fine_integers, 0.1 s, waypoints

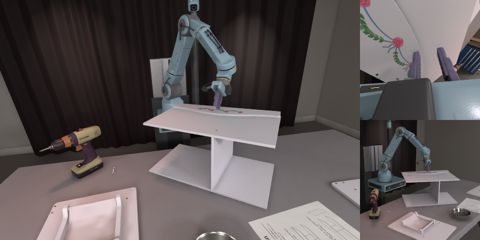R 529 160 280, 43 -33 -84, 66 -52 54, 32. Base. Camera 1314 -108 519, -93 11 -34, 14 99 -5
52944,16005,27968,23500,11428,3429,3199,0,0,0

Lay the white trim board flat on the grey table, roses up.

48406,19667,27968,20986,10207,4839,3199,0,-27,-2
